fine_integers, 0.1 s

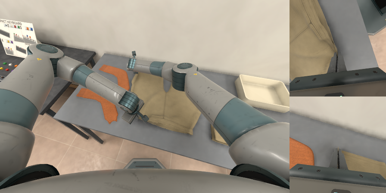R 864 54 826, 67 -5 -74, -8 -100 0, 3. L 431 49 829, 20 -6 -98, -82 54 -20, 4. Base. Head 0 54. Camera 130 1 1475, 58 0 -82, 0 -100 0
86350,5373,82608,29039,-1127,11137,300,43061,4910,82943,-14259,26242,-2270,402,0,0,0,-9,9509

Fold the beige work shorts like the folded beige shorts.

86315,5055,85256,29136,-1158,11064,480,42984,4789,84456,-12879,27005,-2276,631,2,0,-1,6,9480
